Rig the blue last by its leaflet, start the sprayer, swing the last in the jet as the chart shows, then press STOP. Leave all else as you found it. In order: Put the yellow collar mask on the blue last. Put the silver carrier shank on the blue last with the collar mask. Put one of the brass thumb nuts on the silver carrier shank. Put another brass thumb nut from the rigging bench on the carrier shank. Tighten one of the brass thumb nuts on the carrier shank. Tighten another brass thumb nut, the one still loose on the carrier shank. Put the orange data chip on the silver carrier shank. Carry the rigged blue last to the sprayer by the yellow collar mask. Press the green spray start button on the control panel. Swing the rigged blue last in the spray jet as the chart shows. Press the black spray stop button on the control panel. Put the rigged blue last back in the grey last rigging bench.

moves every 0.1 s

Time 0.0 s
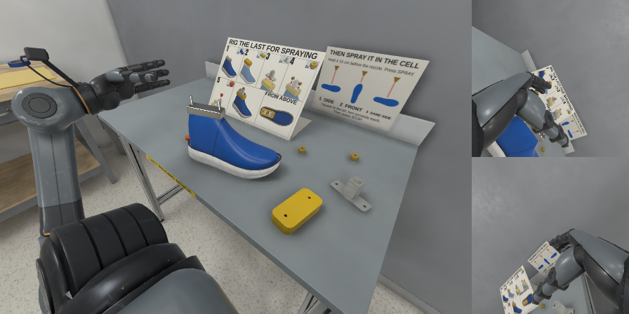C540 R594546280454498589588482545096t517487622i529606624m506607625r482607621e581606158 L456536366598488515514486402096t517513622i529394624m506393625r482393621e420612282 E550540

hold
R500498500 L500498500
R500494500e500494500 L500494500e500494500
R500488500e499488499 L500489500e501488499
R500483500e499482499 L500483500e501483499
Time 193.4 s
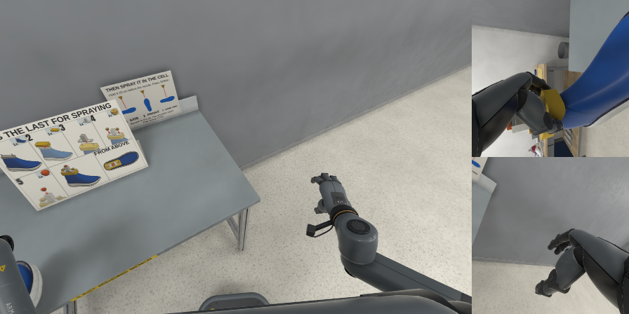C552 R567646325504591542509458590076t517500623i528593625m506593625r483593621e619582221 L355622232500571430600500500051t517490624i526422625m506422625r485422621e437621209 E496551

L503495501
hold
hold
hold
E498499
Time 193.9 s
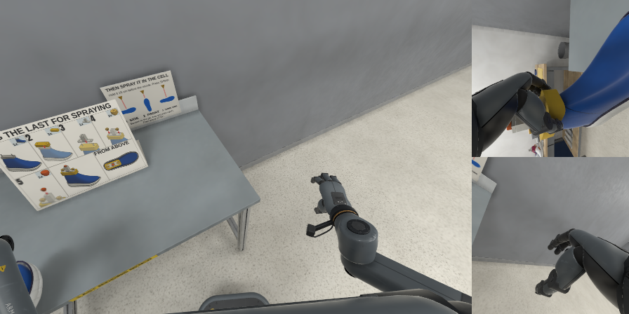C552 R567646325504591542509458590076t517500623i528593625m506593625r483593621e619582220 L355622232500571430600500500051t517490624i526422625m506422625r485422621e437621208 E496551

L502496501 E486496
E461489
E430481
E398472
E372465
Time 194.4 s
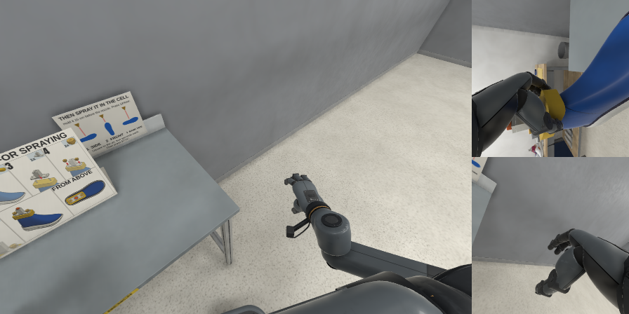C548 R541648338494591542487458590076t517500623i528593625m506593625r483593621e617583249 L359623196517571432597500524051t517490624i526422625m506422625r485422621e444622193 E482547

E353460
E343458
E343458
E353460
E373465
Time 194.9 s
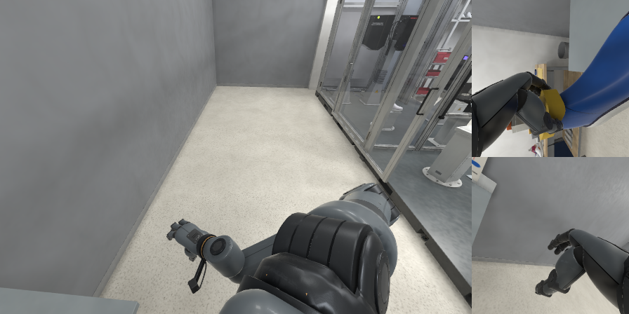C535 R448653333466591524426458553076t517500623i528593625m506593625r483593621e565588327 L426628103561571465549500587051t517490624i526422625m506422625r485422621e487627162 E435535

E400473
E434482
hold
hold
hold
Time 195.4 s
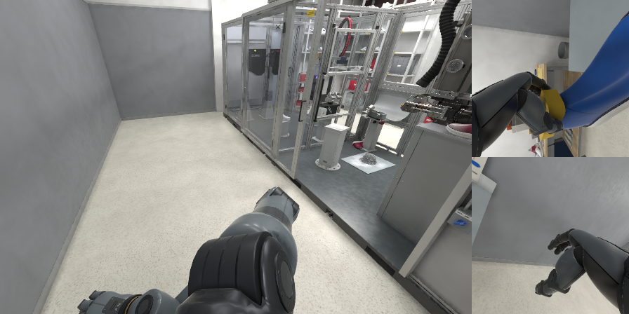C529 R414655307459591511412458523076t517500623i528593625m506593625r483593621e525591343 L475631084570571490515500599051t517490624i526422625m506422625r485422621e510630162 E414529

hold
hold
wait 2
E507503
E530510
E563521
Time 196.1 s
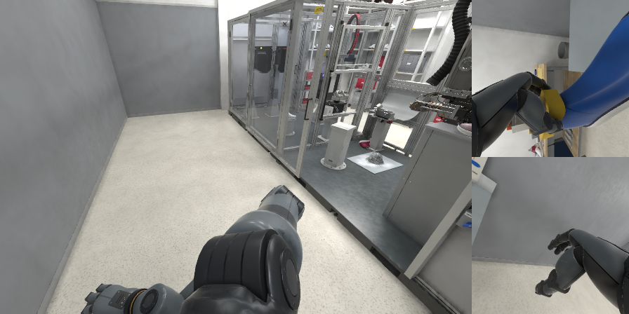C530 R419654312460591513414458528076t517500623i528593625m506593625r483593621e532590342 L466630086569571485521500598051t517490624i526422625m506422625r485422621e506629161 E418530

E597531
E621539
E631542
E625541
E603533
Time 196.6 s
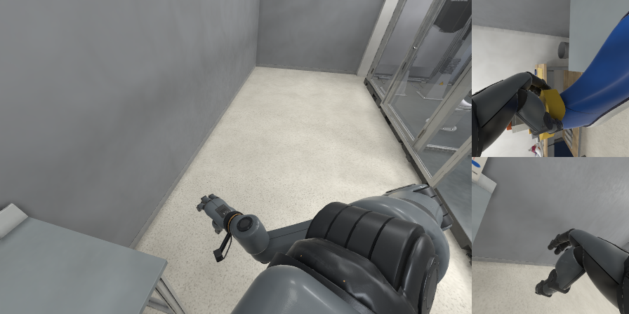C542 R485650344475591534447458573076t517500623i528593625m506593625r483593621e594586301 L390625134547571448574500567051t517490624i526422625m506422625r485422621e467624171 E454542

E568522
hold
hold
hold
hold
hold
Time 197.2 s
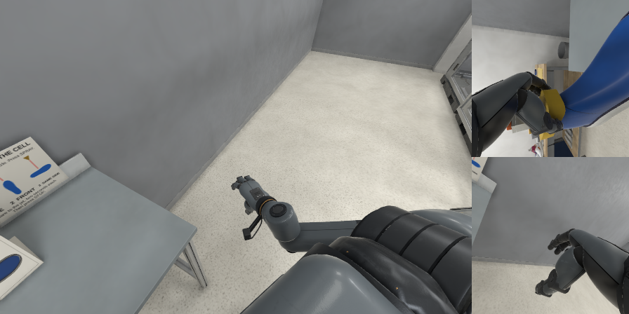C545 R506648345482591538460458582076t517500623i528593625m506593625r483593621e605584284 L376624155537571440585500553051t517490624i526422625m506422625r485422621e457623178 E464545

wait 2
B500500498
B500500494
B500500487
B500500481
B500500475
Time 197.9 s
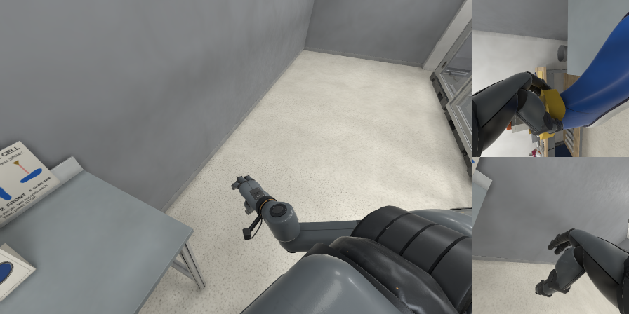C545 R506648345482591538460458582076t517500623i528593625m506593625r483593621e605584285 L376624155537571440585500553051t517490624i526422625m506422625r485422621e458623177 E464545

B500500470
R502500501 B500500465
L501496503 B500500460
B500500455
B500500449
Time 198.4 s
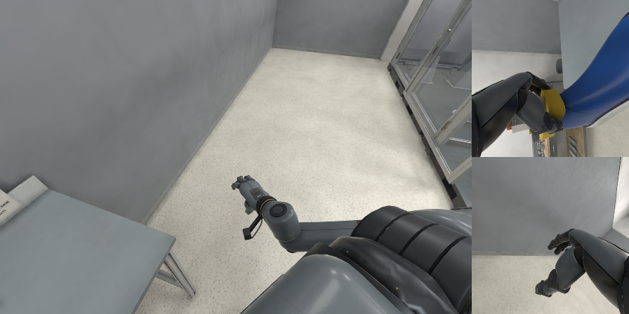C545 R506648346482591538460458582076t517500623i528593625m506593625r483593621e604584286 L376624155537571440585500553051t517490624i526422625m506422625r485422621e458623177 E464545

R503501501500501500500 L501495502 B500500445
B500500441
B500500437
B500500433
B500500429
